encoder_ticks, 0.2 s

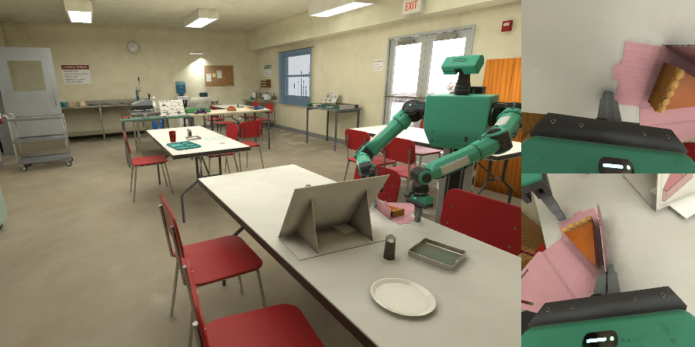R joints 35 32 -42 84 -118 52 -25, 706 -159 773, 45 54 -71, 77 -64 0, 1. L joints 80 4 -110 44 -82 71 16, 736 52 763, -3 2 -100, -41 -91 0, 0. Torso joints 620. Base. Camera 2226 510 1394, -69 -67 -27, -69 72 -2
2451,2408,1576,3009,705,2644,1766,1,2959,2092,798,2549,1120,2851,2233,0,620,0,0,2048

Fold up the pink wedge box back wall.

2448,2406,1574,3002,705,2640,1761,0,2959,2086,798,2548,1119,2852,2238,0,620,0,0,2048
